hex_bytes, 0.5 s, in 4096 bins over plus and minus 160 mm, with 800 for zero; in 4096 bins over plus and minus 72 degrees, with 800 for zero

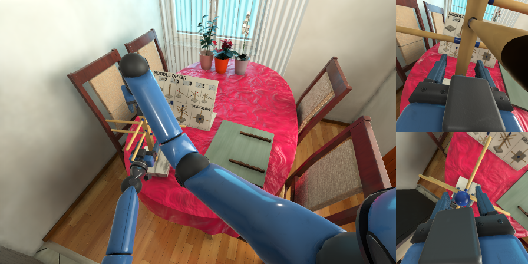R -219 418 566, -21 88 43, 90 0 45, 60. L -219 615 561, 12 -2 99, 99 0 -12, 66. Base. Head -14 45. Camera 782, 0 70 71, 100 0 0

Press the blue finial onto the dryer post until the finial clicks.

75B83953E82E90981A00480F8075B2800800800008800800800800800
